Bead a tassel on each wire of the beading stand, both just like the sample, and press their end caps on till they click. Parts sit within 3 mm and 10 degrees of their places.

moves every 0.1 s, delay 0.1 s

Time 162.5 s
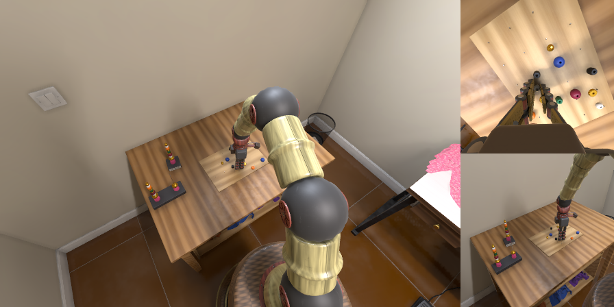C554 R510733405500600500490500599013e524579343

R497481497
R488469494500503500500
R479464489499507500500
R470462486499511500500
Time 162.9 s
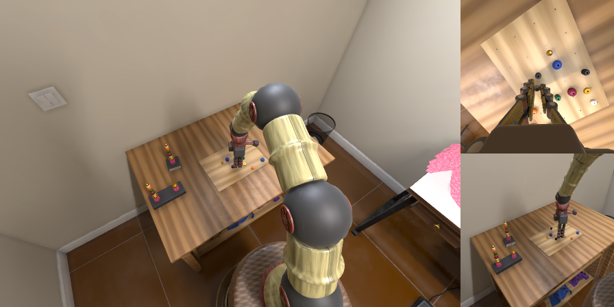C554 R505722403500600501495499600013e522571337

R465465483499515500500
R462468483499517500500
R462471483500518500500
R463474483500518501500
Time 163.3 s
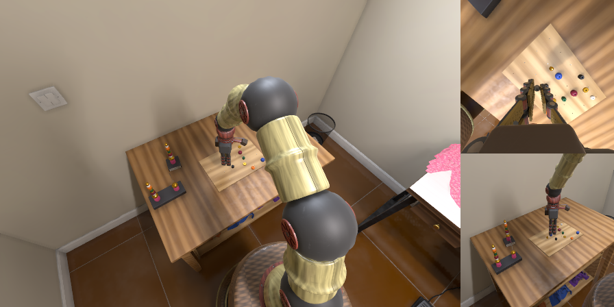C554 R492710397501600500514499599013e517564331

R465476483500518501500
R465477484499518501500
R465479483499518500500
R464480484499518500500
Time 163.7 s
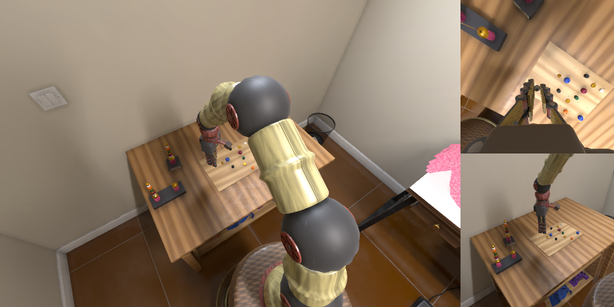C554 R476701390500600501540499592013e511558323

R464480484500518501500
R463481483500518501500
R462481481500518501500
R459482480499518501500
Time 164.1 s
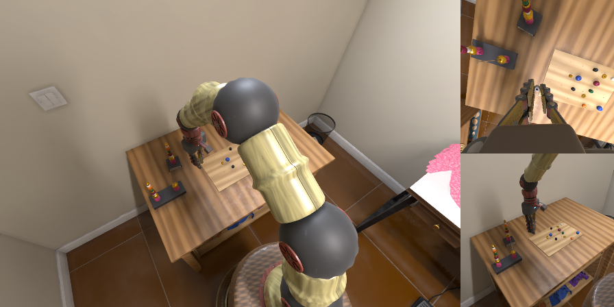C554 R461693384501600501562499578013e505555317

R457482481499517501500
R458485481500516500500
R460489481500513500500
R467494483500509501500
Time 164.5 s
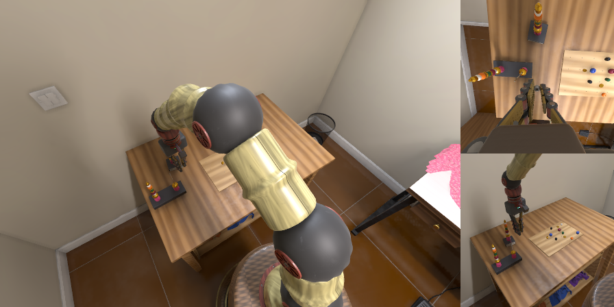C554 R443687376501600501579499561013e498554312

R474497488500506501500
R484500492
R491502495
R497502497
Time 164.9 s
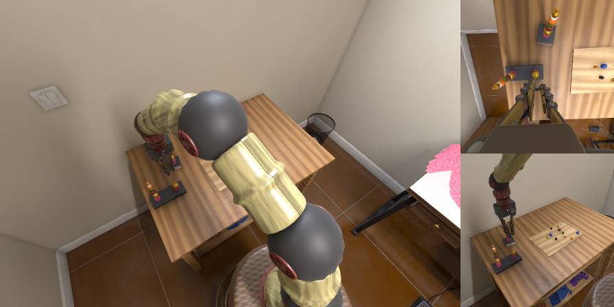C554 R433687371501600500584499555013e492556310

R500500498
R501499499
R501499499
hold
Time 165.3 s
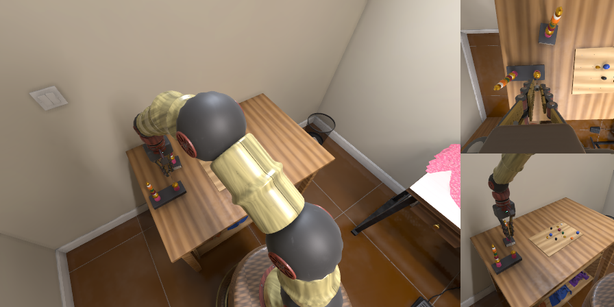C554 R432688371500600500584500555013e492556310

hold
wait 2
R502500499
R501502499
R501503499
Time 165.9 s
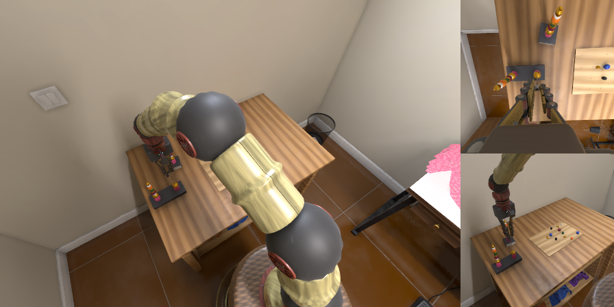C554 R432689371500600500584499555013e492556310

R501503500
R501504499
R501504499
R501503499
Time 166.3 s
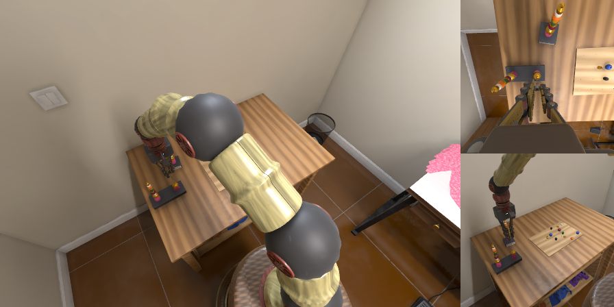C554 R432691371500600500584500555013e491557311

hold
hold
hold
R502505499
R501513499
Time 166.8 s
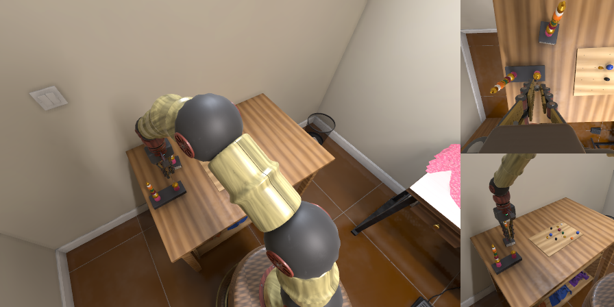C554 R432692371500600500584500555013e491558311

R501523499
R501528500
R502531499
R502530499
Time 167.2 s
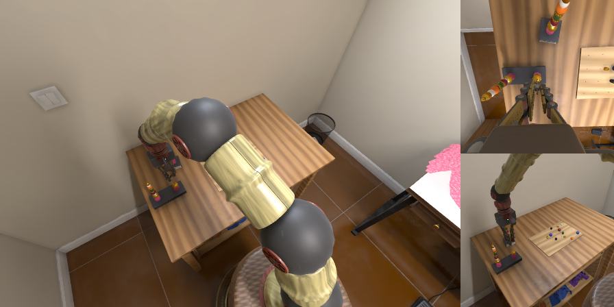C554 R432703371501600500584499555013e487565315

R501527499
R501522499
R501515499
R501508499500500501512
